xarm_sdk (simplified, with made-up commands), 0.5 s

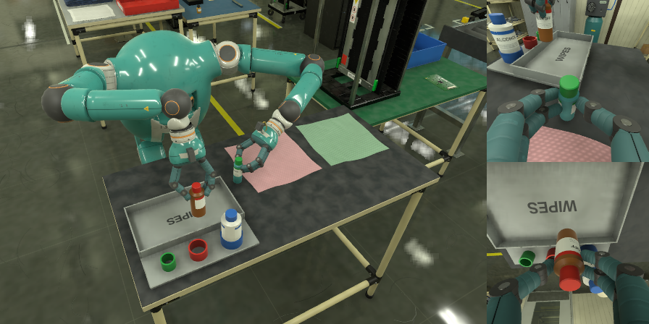R 642 -105 140, 33 1 -94, 0 100 1, 31, tips 0 -24 145, 12 24 147, -12 24 146. L 520 88 63, 24 -85 -47, -96 -26 -1, 18, tips 0 18 145, 12 -19 147, -12 -14 146. Base. Camera 1265 -288 798, -67 34 -66, 45 89 1
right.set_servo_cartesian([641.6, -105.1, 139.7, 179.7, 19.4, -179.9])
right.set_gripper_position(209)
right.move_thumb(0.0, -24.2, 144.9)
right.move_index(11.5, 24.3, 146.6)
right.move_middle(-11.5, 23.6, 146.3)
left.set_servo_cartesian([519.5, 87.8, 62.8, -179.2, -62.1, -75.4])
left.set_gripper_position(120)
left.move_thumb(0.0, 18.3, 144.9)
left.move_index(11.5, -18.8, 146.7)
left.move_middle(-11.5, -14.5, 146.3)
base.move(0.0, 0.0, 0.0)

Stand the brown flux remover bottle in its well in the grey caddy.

right.set_servo_cartesian([729.2, -142.6, 132.6, 180.2, 19.9, -179.7])
right.set_gripper_position(109)
right.move_thumb(0.0, -6.5, 138.6)
right.move_index(11.5, 10.2, 142.6)
right.move_middle(-11.5, 10.6, 142.5)
left.set_servo_cartesian([519.5, 87.8, 62.9, -179.2, -62.1, -75.4])
left.set_gripper_position(20)
left.move_thumb(0.0, 1.4, 138.0)
left.move_index(11.5, -1.9, 139.8)
left.move_middle(-11.5, -2.5, 141.4)
